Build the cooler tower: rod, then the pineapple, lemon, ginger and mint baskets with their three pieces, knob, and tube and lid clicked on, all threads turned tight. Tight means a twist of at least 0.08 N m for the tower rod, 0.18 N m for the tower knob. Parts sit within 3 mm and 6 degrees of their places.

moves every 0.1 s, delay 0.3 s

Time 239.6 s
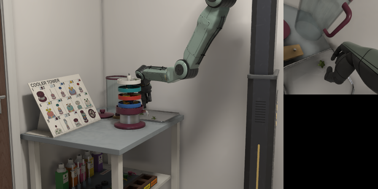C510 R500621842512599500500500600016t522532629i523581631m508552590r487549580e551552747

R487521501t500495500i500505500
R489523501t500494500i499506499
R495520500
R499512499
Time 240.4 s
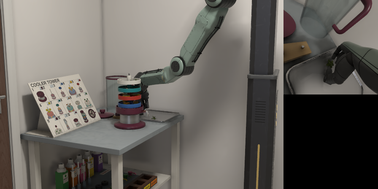C510 R495632842513599500500500600024t522526629i522587630m508552590r487549580e547548750

Rt500504500i500497501
R501500500t500505500i501496501
Ri501495501
Rt500503500i501495500
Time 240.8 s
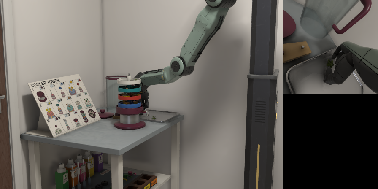C510 R495632842512599500500500600025t522526629i522587630m508552590r487549580e547548750

Ri501494500
Rt500502500i501494500
Rt499502500i500495500
Rt500503500i500495500
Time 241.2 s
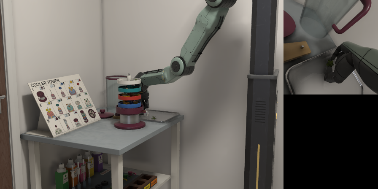C510 R496632842512599500500500600017t523531629i523582631m508552590r487549580e547548750

Rt500503500i500494500
Rt500500499i500498499m500500499r500500499
Rt500501498i500498498m500500497r500500497
Rm500500496r500500496
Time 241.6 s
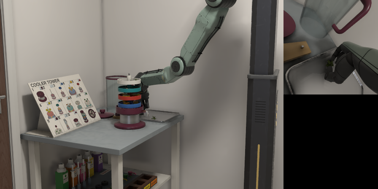C510 R496632842512599500500500600011t522533629i524575631m508552590r487549580e547548750

R500496500t500504499i500496499m500500496
R500488500m500500496r500500497
R498480498
R496474495i501496498m500500497r500501497
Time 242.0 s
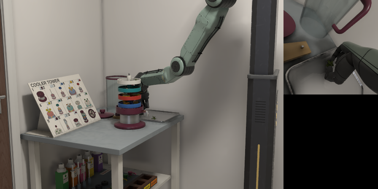C510 R496632842512599500500500600011t522533628i524574630m508552586r487549576e547548750

R493467491500498500500
R490461486500493500500
R489457481500489499500
R488453478500485499500
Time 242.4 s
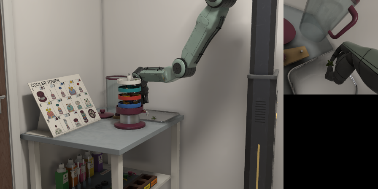C510 R494622841512599500500500600009t522535629i524575631m508552582r487549573e548550748

R487452476499481500500
R486452474499478500500
R486452472499476500500
R486453469499475500500
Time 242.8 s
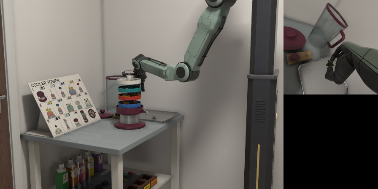C510 R489602832512599503480499598009t522535629i524575631m508552582r487550573e552554741

R487454466500474500500
R488457463500474500500
R488460461499474500500
R488463458499473500500
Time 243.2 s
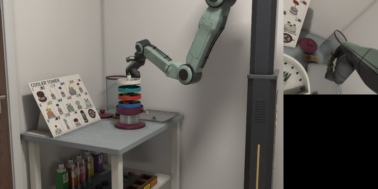C510 R483580819510599508446499584009t522535629i524575631m508552582r487550573e554557737

R489467455499474500500
R489472451499475500500
R489479448499476499500
R490493447499478499500
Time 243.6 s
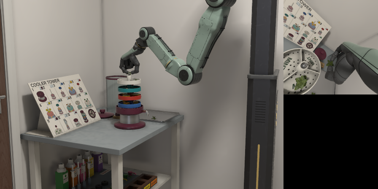C510 R479563801505599512417498556009t522535629i524575631m508552582r487550573e554557735

R492507450498481500500
R494516463498486500500
R496519478499491500500
R498514491
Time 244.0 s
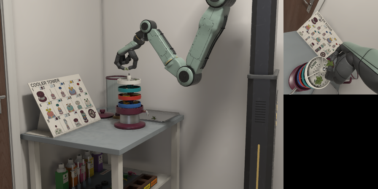C510 R475557778502599514403498525009t522535629i524575631m508552582r487550573e553558731

R500506497499499500500
R500501500
hold
hold
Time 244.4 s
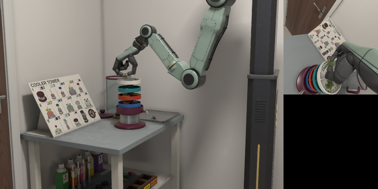C510 R473563769500599513401499514009t522535629i524575631m508552582r487550573e558561725

R500501501
R502505504
R503511506
R503514506
R502514504
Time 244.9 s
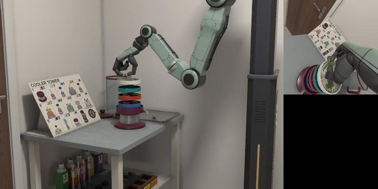C510 R473563770500599513401499513009t522535629i524575631m508552582r487550573e558561725

R501509501
R500503500500499501500
hold
R500500500500500500500
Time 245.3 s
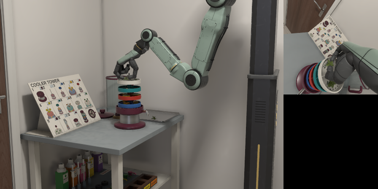C510 R475569772501599512401499513009t522535629i524575631m508552582r487550573e561562724

hold
hold
Rt500501500i500498499
Rt500499500i500499500
Ri500501500
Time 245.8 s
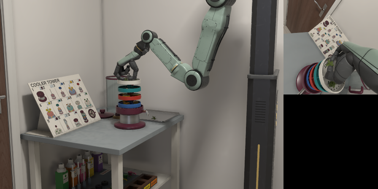C510 R474570772500599512401498513009t522535629i524575631m508552582r487550573e562562724

hold
Rt500499500i500501500
Rt500498500i500501500
Rt500496500i500503499
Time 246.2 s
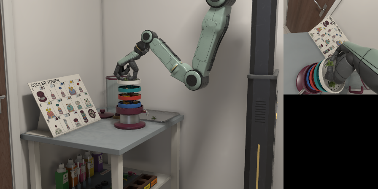C510 R474570772500599512401498513011t522534629i524575632m508552582r487550573e562562724

hold
Rt500499500i499504500m500500502r500499502
Rt500502500i499502500m500500505r500499504
R501494500m500500506r500499505
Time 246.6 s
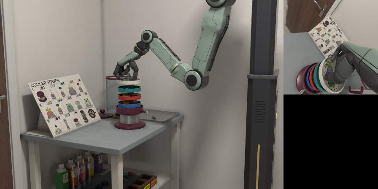C510 R474570772500599512401498513015t522531629i524578631m508552582r487550573e562562724

R501484500m500500505r500500505
R503477506r500500503
R508476516m500500502r500500502
R516482528499501500500
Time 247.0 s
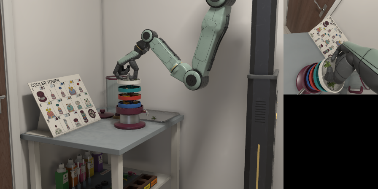C510 R475568772500599512401498513015t522532629i523581631m508552587r487548577e561562724

R524491538498503500500i500499500
R528503541498504500500
R529516539498504499500
R528527534498505499500
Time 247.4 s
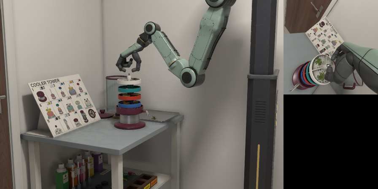C510 R480559781499599512401498514015t522532629i523581631m508552589r487548579e558559731

R525535528498506500500
R524540524499506500500
R523543522499506500500
R522545519498507500500
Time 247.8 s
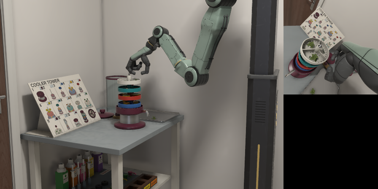C510 R492567798501600508402499521014t522532629i523580631m508552589r487548580e563559736

R521545518498507500500
R519546517499506500500
R519547515499505501500
R519547514499505501500
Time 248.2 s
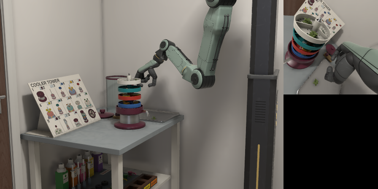C510 R502587807501600503405500531014t522532629i523580631m508552589r487548580e570562732

R518547514499505500500
R516544512499504500500
R512536509
R507524505
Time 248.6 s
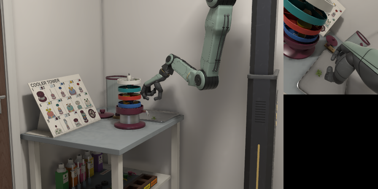C510 R511607815500600500408500538014t522532629i523580631m508552589r487548580e575563730

R503511502
hold
hold
hold
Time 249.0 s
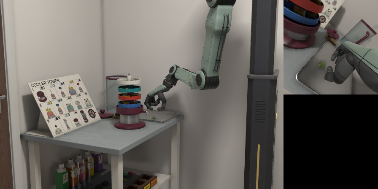C510 R515621818500600499409500540014t522532629i523580631m508552589r487548580e576563731

R497506494t500499500i500502500
R494513489t500495500i499505500
R494516489t500493500i499507500
R495517492
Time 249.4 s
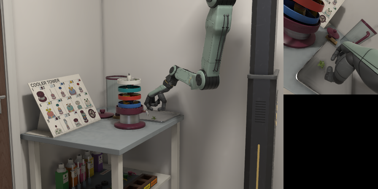C510 R515622818500600500409500541014t522532629i523580631m508552589r487548580e576563730

R497517496
R499514499
R500507500
hold
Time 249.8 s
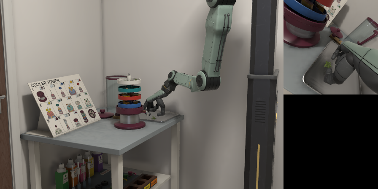C510 R513629814500600500409500540024t522526629i522587631m508552589r487548580e576564728

hold
hold
hold
Rt500504500i501496500
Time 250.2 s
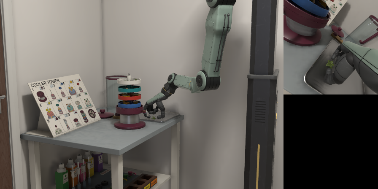C510 R513632814500600500409500540025t522526629i522587631m508552589r487548580e576564728

Rt500505500i501494500
hold
Rt500503500i500494500
Ri500495500
Rt500502500i501494500
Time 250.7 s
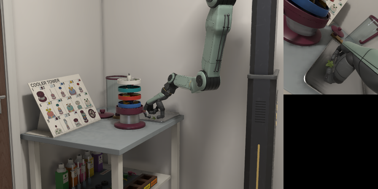C510 R513632814500600500409500540019t522529629i523583631m508552589r487548580e576564728

Rt500502500i501494500
Rt500503500i501494500
Rt500500499i500499499
Rt500502499i500498498m500500498r500500498
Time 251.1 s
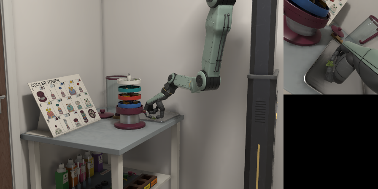C510 R513632814500600500409500540013t522532629i524576631m508552589r487548580e576564728

R500496500m500500496r500500496
R500489500t500503499i500497499
R499480499500499500500m500500496r500500496
R495473498500496500500m500500496
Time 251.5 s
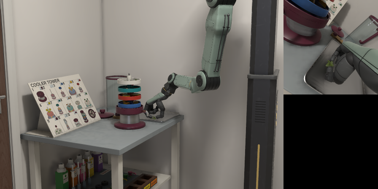C510 R513632814500600500409500540011t522533629i524574630m508552588r487549579e576564728

R490467498500492500500r500501497
R486459498500489500500
R483454497499486500500
R482453497499484500500
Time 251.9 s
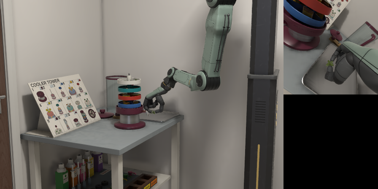C510 R511622813500600500407500536010t522534628i524575631m508552583r487549574e576564727

R483453497499483500500
R484453497499483500500
R484455497499483500500
R483455497499482501500
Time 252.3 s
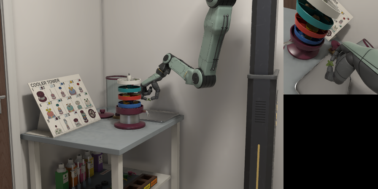C510 R504602812500600501401500515010t522534628i524575631m508552582r487549573e572562734

R482457494499482501500
R479459490499483500500
R474464484499483500500
R469470479499483500500
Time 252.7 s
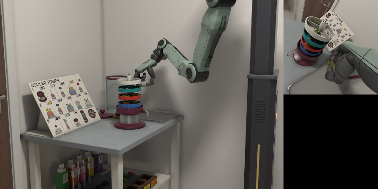C510 R497581810499600500401499489010t522534628i524575631m508552582r487549572e565556746

R465477474499483500500
R464483471499485500500
R467490472499488501500
R473497477500491501500
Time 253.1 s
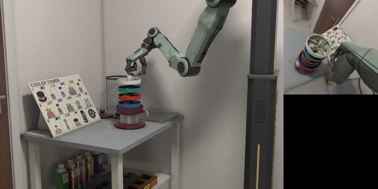C510 R485567802499600500407499463010t522534628i524575631m508552582r487549572e555550754

R483502485500494501500
R493502494
hold
hold
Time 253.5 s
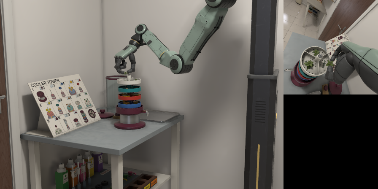C510 R472563790499600500415499447010t522534628i524575631m508552582r487549572e546546753

hold
hold
R502506496
R504512493
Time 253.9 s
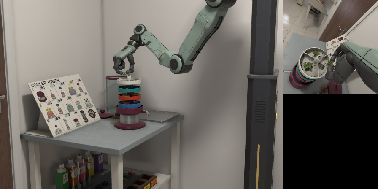C510 R471564790498600499415498447010t522534628i524575631m508552582r487549572e545546753

R504514494
R503514496
R501509499
R500505500
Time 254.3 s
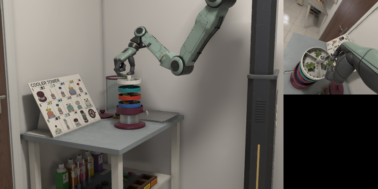C510 R472567788498600499415498447010t522534628i524575631m508552582r487549572e546547751

hold
hold
hold
hold
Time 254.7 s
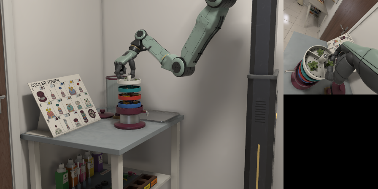C510 R472571787498600499415498447010t522534628i524575631m508552582r487549572e548549749

Rm500501499
Rt500501500i500499500m500500499
Rt500499500i500501500m500499500
Rm500499501
Rt500498500i500501500
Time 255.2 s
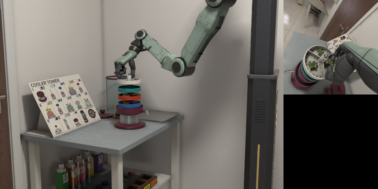C510 R472571787498600499415498447010t522534628i524575631m508552582r487549572e548549749

Ri500501500
Rt500496501i500503500
Rt500496500
Rt500498500
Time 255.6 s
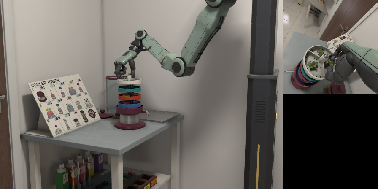C510 R472571787498600499415498447012t522533629i523576631m508552582r487549572e548549749

Rt500500499
R500498500
R500489500
R500480500m500500501r500500501
